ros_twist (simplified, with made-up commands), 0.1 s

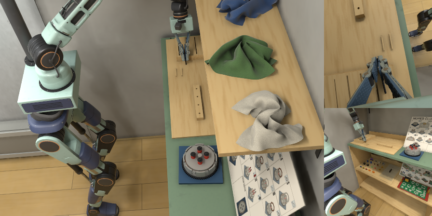R 566 163 912, 1 -37 -93, -100 -4 0, 4. Base. Camera 476 -1106 2109, -2 63 -77, 99 -8 -9

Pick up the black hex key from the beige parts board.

twist: {linear: {x: -0.006, y: -0.008, z: 0.090}, angular: {x: 0.06, y: -0.05, z: -0.25}}
gripper: {position: 0.000}
cmd_vel: {linear: {x: 0.000, y: 0.000}, angular: {z: 0.00}}
